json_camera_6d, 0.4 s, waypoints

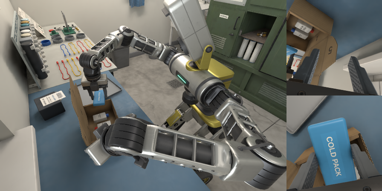R -222 5 801, 1 71 71, 99 -11 10, 56. L -126 145 470, -47 33 82, -65 51 -57, 50. Base. Camera 1428, -2 -77 -64
{"right": {"position": [-0.222, 0.005, 0.801], "rotation": [-0.153, -0.697, 0.700, 0.988, -0.114, 0.103], "gripper": 0.056}, "left": {"position": [-0.126, 0.145, 0.470], "rotation": [0.604, 0.796, 0.022, -0.647, 0.507, -0.570], "gripper": 0.050}, "base": [0.000, 0.000, 0.000]}

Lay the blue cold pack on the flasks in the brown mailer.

{"right": {"position": [-0.198, 0.087, 0.739], "rotation": [-0.363, -0.656, 0.662, 0.932, -0.246, 0.267], "gripper": 0.051}, "left": {"position": [-0.126, 0.145, 0.469], "rotation": [0.604, 0.797, 0.023, -0.647, 0.507, -0.570], "gripper": 0.050}, "base": [0.000, 0.000, 0.000]}
